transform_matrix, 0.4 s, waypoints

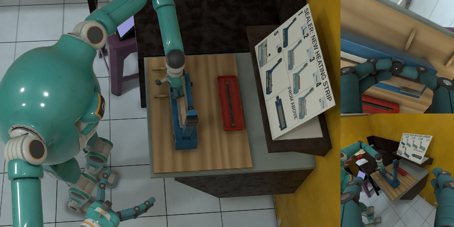R 413 -277 547, 24 93 -30, 97 -26 -4, 126, tips 0 -75 146, 12 74 147, -12 74 147. L 349 308 96, -1 0 -100, -68 73 1, 17, tips 0 17 129, 12 -17 131, -12 -16 131. Base. Camera 634 -633 1816, -14 43 -89, 94 34 2
right matrix: 0.110 0.965 0.237 0.413 0.277 -0.259 0.925 -0.277 0.955 -0.036 -0.296 0.547; gripper: 0.126; thumb: 0.000 -0.075 0.146; index: 0.012 0.074 0.147; middle: -0.012 0.074 0.147
left matrix: -0.730 -0.684 -0.009 0.349 -0.684 0.730 0.000 0.308 0.007 0.006 -1.000 0.096; gripper: 0.017; thumb: 0.000 0.017 0.129; index: 0.012 -0.017 0.131; middle: -0.012 -0.016 0.131
base: 0.000 0.000 0.000

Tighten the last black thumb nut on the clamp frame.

right matrix: 0.110 0.965 0.237 0.412 0.274 -0.259 0.926 -0.277 0.955 -0.037 -0.293 0.548
left matrix: -0.331 -0.944 -0.007 0.348 -0.944 0.331 -0.004 0.308 0.006 0.005 -1.000 0.099; gripper: 0.025; thumb: 0.000 0.021 0.129; index: 0.012 -0.021 0.131; middle: -0.012 -0.020 0.131
base: -0.001 0.000 0.000
